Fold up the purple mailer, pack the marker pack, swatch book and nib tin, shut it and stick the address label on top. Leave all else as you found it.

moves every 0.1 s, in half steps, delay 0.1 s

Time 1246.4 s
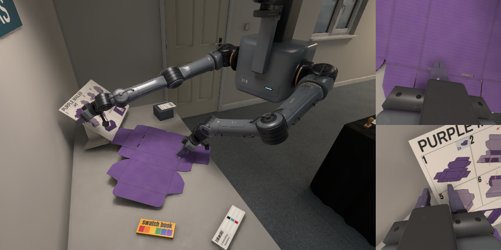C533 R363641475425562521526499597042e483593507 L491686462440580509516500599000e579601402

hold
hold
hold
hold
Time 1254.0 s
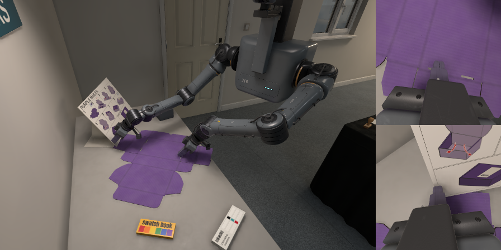C533 R397678480435576503505500600000e500635539 L492687462442581509516500599000e579601402

hold
L511520499
L506516499
L504510498
L504504498
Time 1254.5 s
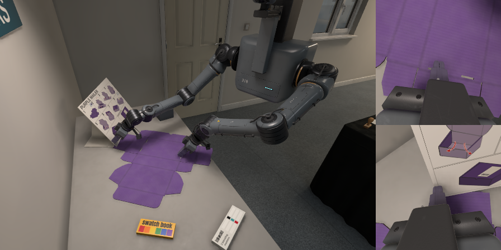C533 R397679480435576503505500600000e500635539 L492687462443581509516500599000e579601402

L504494498
L502486499
L502488499
hold
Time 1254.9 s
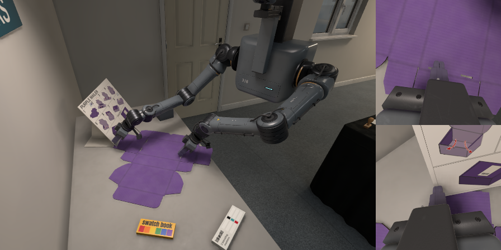C533 R398679480436576503505500600000e500635539 L492685462443582509516500599000e579600402

hold
hold
R498502501500502500500 L492502493500506500500
R499502503500506500500 L487502489500512500500e498486496
R497504504500506500500 L490502489
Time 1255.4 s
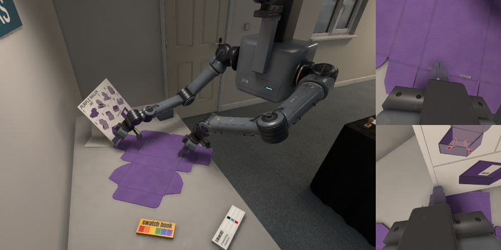C533 R398679480436576503506500600000e500634539 L492685462444582510518500598000e579599402

R496504505500506500500
R498506505502506499500 L499506503
R498506505502506499500 L498510501
R498506505500506500500 L500512500
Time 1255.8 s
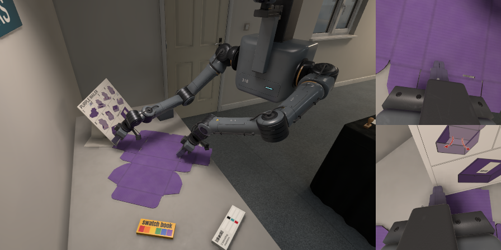C533 R397679481436576507510500599000e500633538 L491685461444582512522500598000e578598402

R499506507499506498500 L502512499
R499506507 L503514501
R498506505502504499500 L503516501
R497506506 L503520501
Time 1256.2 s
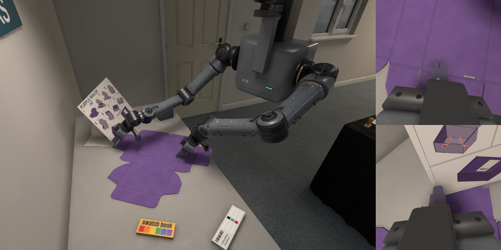C533 R397680481436577509514500599000e499633537 L490687461444582512521500598000e579599402

R498506508500504500500 L503522501
L504524500
hold
hold
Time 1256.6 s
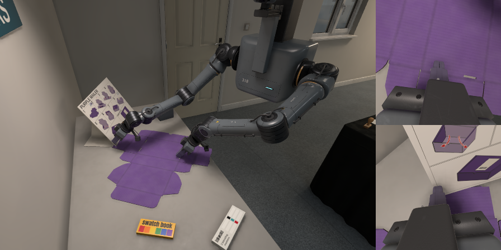C533 R397680481436576510516501599000e499633537 L490687461443581513521500598000e579599402

hold
R495506507
R493506508
hold
R491506509
R491506509502502499500
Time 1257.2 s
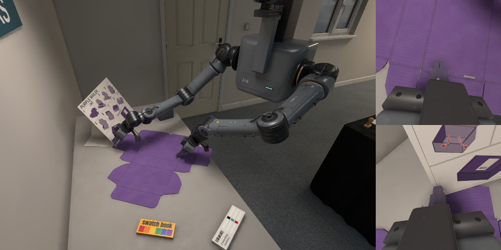C533 R397680481436576510516500599000e499633537 L490687461443581513521500598000e579599402

R489506508
hold
R489506510
R489506510
R489506508500502500500
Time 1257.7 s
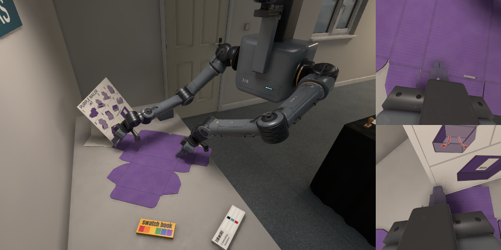C533 R396680482436576511516500599000e499632536 L490687461443581513521500598000e579600402

R487506509
hold
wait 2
R487506509
hold
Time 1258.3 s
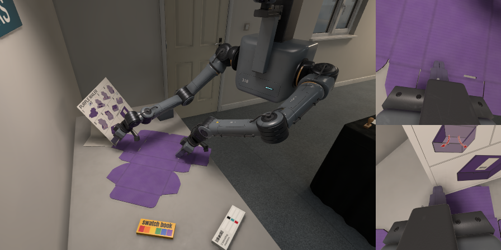C533 R396680482437577511517500599000e499632536 L489687461442581513521500598000e579600402

R485504510500502500500 L511524499499502494500
hold
R485506510
R485506510
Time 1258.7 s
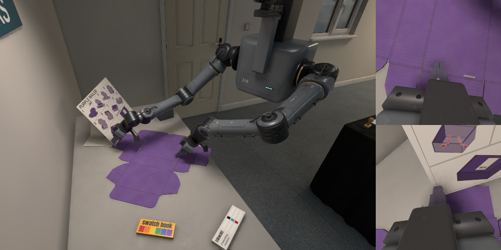C533 R396680482437577511517500599000e498632535 L489687461442580513522500598000e579600402

R485506510
R483504511502504499500 L515524499
hold
R481506512501502502500
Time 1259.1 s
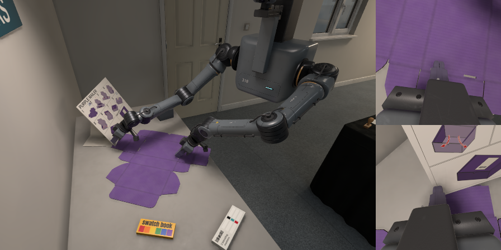C533 R395680482438577512518500598000e498631535 L489687461442580513522500598000e579600403

hold
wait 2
R483504511
R481504512
hold
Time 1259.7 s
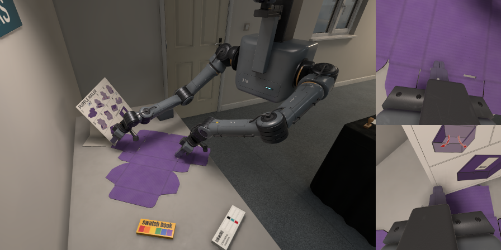C533 R395680482437577512518500598000e498631534 L488687461442580513522500598000e579600403

R480506513
hold
R480504513501504502500
hold
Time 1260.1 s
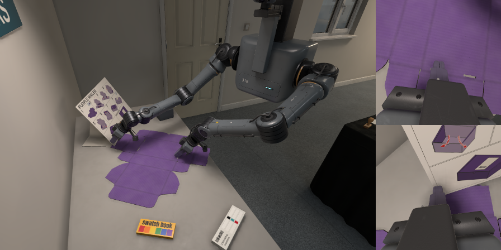C533 R394680482437577512518500598000e498631534 L488687461441580513522500598000e579600403

R478506514
hold
R478504514
R479504516 L523526497
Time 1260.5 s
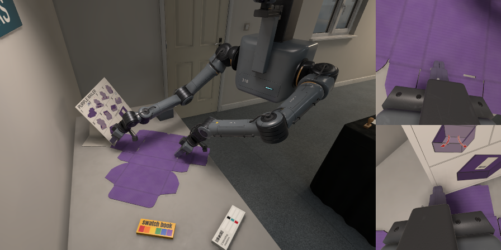C533 R394680482438577512518499598000e497631533 L488686461441580513522500598000e579600403

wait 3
R478502514
hold
R478500514
hold
R478498514
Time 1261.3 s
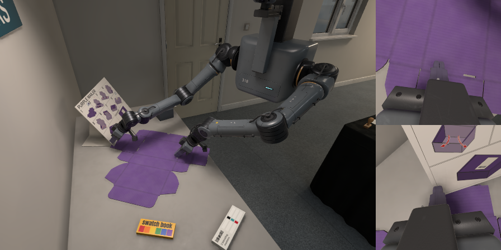C533 R394680482438577512518499598000e497630533 L488686461441579513522500598000e579600403

R478498514
R478498514
R478498514
R478498514
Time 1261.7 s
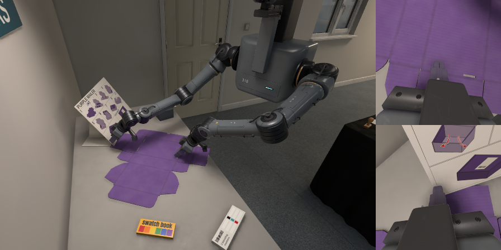C533 R394679482438578512518499598000e497630533 L488686461441579513522500598000e579600403

R480498513
R480496513
hold
R480498513
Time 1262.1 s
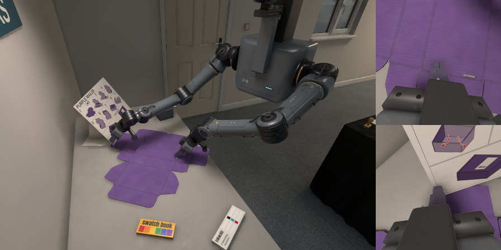C533 R393678482438578512518499598000e497630533 L487686461441579513522500598000e579600403

R479496511
hold
hold
hold
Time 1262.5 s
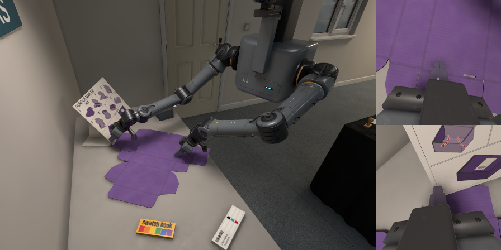C533 R393678482438578512519499598000e497630533 L487686461441579513522500598000e579600403

hold
hold
hold
hold
